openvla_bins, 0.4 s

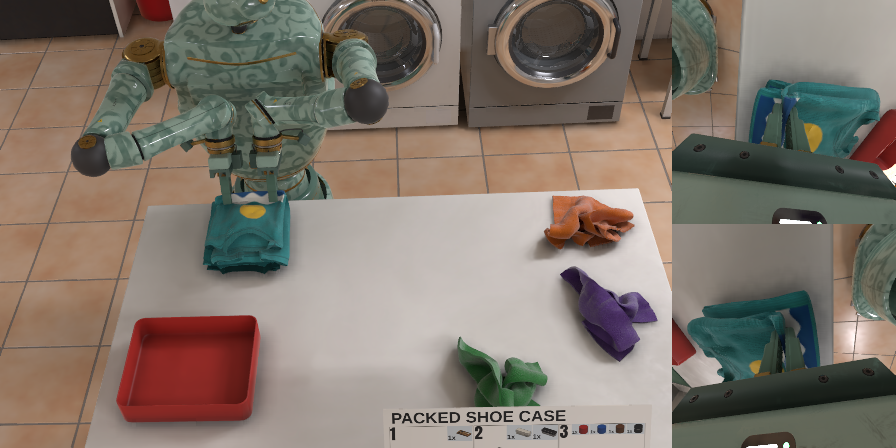R -257 -63 2058, 7 90 42, 4 -43 90, 6. L -149 -68 2053, 6 90 43, -3 44 -90, 8. Base. Camera 1455, -8 -71 -71

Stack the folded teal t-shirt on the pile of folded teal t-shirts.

125 125 132 136 127 127 0 125 125 133 135 128 127 13 128 128 128
